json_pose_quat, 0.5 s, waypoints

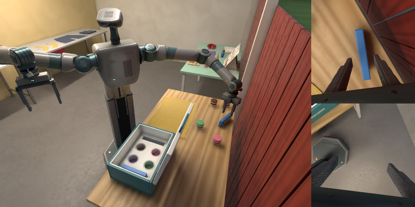R 329 -480 457, 0 0 -100, 0 -100 0, 128. L 527 701 102, 0 0 -100, 97 26 0, 56. Base. Camera 1242 -291 974, -73 36 -58, 45 89 -1
{"right": {"position": [0.329, -0.480, 0.457], "rotation": [0.001, -1.000, 0.000, 0.001], "gripper": 0.128}, "left": {"position": [0.527, 0.701, 0.102], "rotation": [0.001, 0.609, 0.793, 0.001], "gripper": 0.056}, "base": [0.000, 0.000, 0.000]}

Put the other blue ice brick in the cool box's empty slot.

{"right": {"rotation": [0.001, -1.000, 0.000, 0.000]}, "left": {"position": [0.527, 0.699, 0.102]}}
